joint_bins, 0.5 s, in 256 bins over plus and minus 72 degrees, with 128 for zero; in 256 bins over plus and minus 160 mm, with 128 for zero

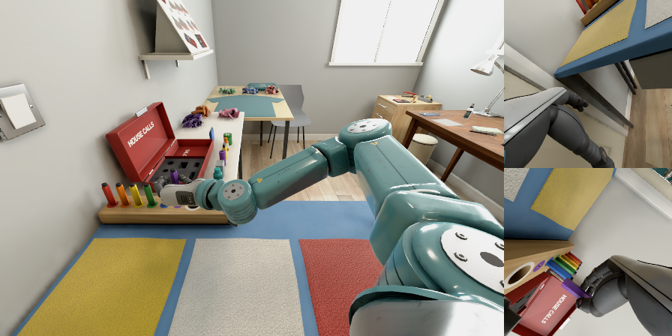R joints 101 68 -111 127 -20 -50 21, 595 -280 998, 90 -43 -12, 43 90 -1, 14, tips 15 31 125, 21 59 125, 5 60 125. L joints -3 4 -36 144 -24 -99 24, 332 106 794, -3 0 -100, -100 0 3, 96, tips 15 12 123, 21 -106 124, 4 -106 125. Torso joints 236. Base. Head -50 32. Camera 155 -69 1312, 55 -65 -53, -77 -64 0

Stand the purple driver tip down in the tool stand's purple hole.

123 122 126 116 118 131 137 1 128 128 128 128 128 128 128 128 128 128 128 128 128 128 129 128 255 128 128 128 128 128 128 128 128 128 129 128 128 128 128 128
